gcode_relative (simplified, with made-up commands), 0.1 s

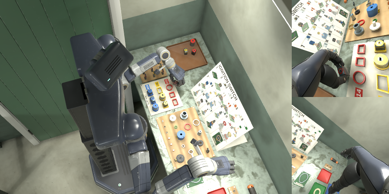R 381 -446 445, 0 0 -100, 100 0 0, 96, tips 15 -12 123, 21 106 124, 4 106 125, -13 107 122, -28 104 102. L 444 181 70, 0 1 -100, -62 79 1, 26, tips 15 -25 124, 24 -67 125, 7 -66 125, -10 -42 56, -22 -42 51. Base. Camera 23 -690 1838, 11 42 -90, 96 -29 -2

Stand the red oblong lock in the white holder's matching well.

T2 G91 G1 X-6.9 Y-18.5 Z-0.8 A-0.2 B0.0 C-6.6 S11.4
